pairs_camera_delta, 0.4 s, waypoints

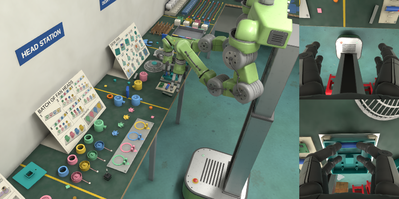R 142 -211 2066, 4 78 62, 37 -59 72, 32, tips 18 -24 145, 18 24 145, -18 26 147, -18 -26 147. L 176 -101 1667, -3 77 64, 37 -59 72, 126, tips 18 74 147, 18 -74 147, -18 -74 147, -18 74 147. Base. Camera 1197, 3 -77 -64

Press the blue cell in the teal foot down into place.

R: position x=+4 y=-5 z=-5 rotation rx=-0.5 ry=+0.9 rz=-1.2 grip=+35 thumb thumb_x=+1 thumb_y=-17 thumb_z=+3 index index_x=+0 index_y=+20 index_z=+4 middle middle_x=+0 middle_y=+7 middle_z=+0 ring ring_x=+0 ring_y=-6 ring_z=+0 | L: position x=-3 y=-1 z=+4 rotation rx=-0.2 ry=+0.1 rz=-0.1 | base forward=+0 left=+0 turn_left=+0.0
